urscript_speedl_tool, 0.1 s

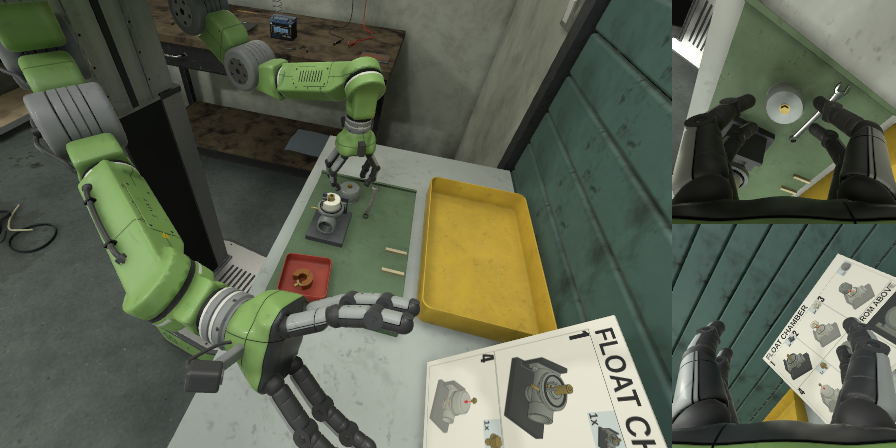R 57 298 87, 89 -11 -44, -18 80 -57, 126, tips 18 -74 147, 18 74 147, -18 74 147, -18 -74 147. L 73 518 655, 0 100 0, 96 0 28, 64, tips 18 40 147, 18 -40 147, -18 -40 146, -18 40 147. Base. Camera 591, 5 72 69, 100 -7 0

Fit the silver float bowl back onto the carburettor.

speedl(in_tool([0.000, 0.000, 0.000, 0.00, 0.00, 0.00]), a=5) # right
rq_move(0) # right
set_thumb([0.000, 0.000, 0.000]) # right
set_index([0.000, 0.000, 0.000]) # right
set_middle([0.000, 0.000, 0.000]) # right
set_ring([0.000, 0.000, 0.000]) # right
speedl(in_tool([0.001, 0.007, 0.093, 0.00, 0.00, 0.00]), a=5) # left
rq_move(125) # left
set_thumb([0.000, 0.000, 0.000]) # left
set_index([0.000, 0.000, 0.000]) # left
set_middle([0.000, 0.000, 0.000]) # left
set_ring([0.000, 0.000, 0.000]) # left
set_base([0.000, 0.000, 0.00])
